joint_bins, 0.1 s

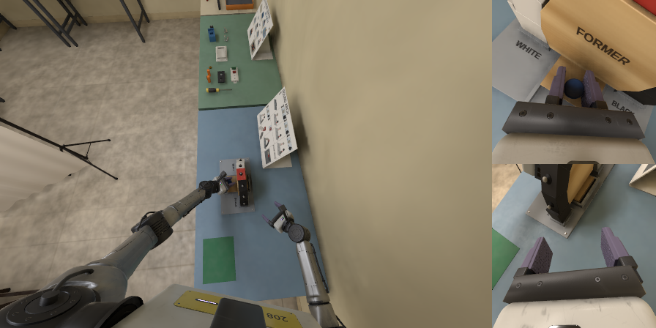R joints -19 10 -15 95 58 -39 110, 323 -98 960, 48 66 -58, 81 -59 0, 80. L joints 16 18 -49 45 -47 22 -117, 463 146 855, 53 -62 -58, -77 -64 0, 27. Torso joints 680. Base. Head 10 68. Camera 216 10 1803, 37 7 -93, 17 -98 0

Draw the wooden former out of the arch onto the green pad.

128 128 128 128 128 128 128 216 127 130 129 128 128 130 127 1 128 128 128 128 128 128
